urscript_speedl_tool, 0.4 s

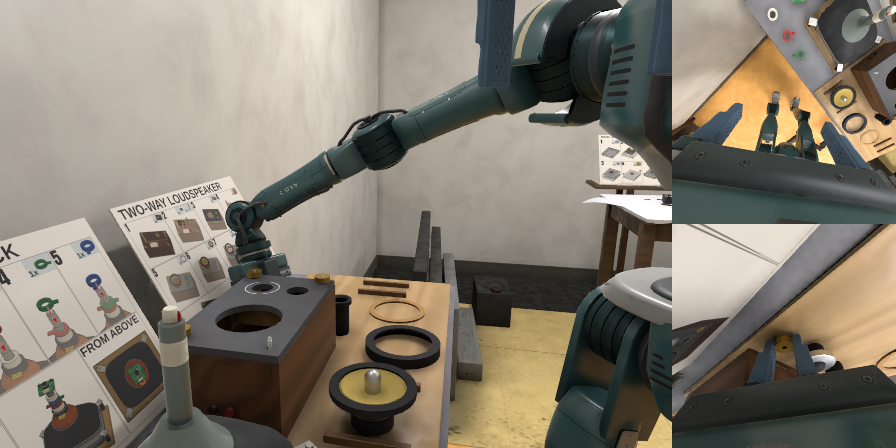R -126 392 859, 26 92 -28, 71 1 70, 24. L 131 -27 285, 0 100 0, -38 0 93, 110. Base. Camera 417, 0 23 97, 100 1 0

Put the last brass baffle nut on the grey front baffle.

speedl(in_tool([-0.041, 0.000, -0.104, 0.00, 0.00, 0.00]), a=5) # right
rq_move(255) # right
speedl(in_tool([0.000, 0.000, 0.000, 0.00, 0.00, 0.00]), a=5) # left
rq_move(0) # left
set_base([0.000, 0.000, 0.000])
